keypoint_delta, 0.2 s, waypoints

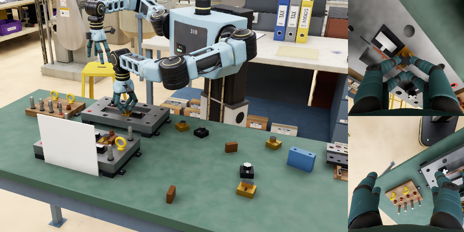R -341 500 1624, 0 100 0, 62 0 -78, 112, tips 19 -66 131, 19 66 131, -19 66 131, -19 -66 131. L -197 641 1378, 2 100 5, -92 4 -39, 11, tips 19 12 131, 19 -15 131, -19 -5 129, -19 6 129. Base. Camera 717, 1 44 90, 100 -1 0

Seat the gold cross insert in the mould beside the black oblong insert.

R500500500t500500500i500500500m500500500r500500500 L502503499510499504490499495t500487494i500522489m500513493r500487493 B500500500
